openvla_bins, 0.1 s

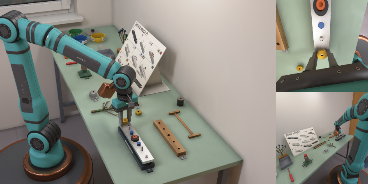R -60 129 1676, -1 85 52, -83 28 -49, 31. Camera 1050, 1 -85 -52

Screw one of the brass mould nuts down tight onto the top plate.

128 128 128 127 164 150 65
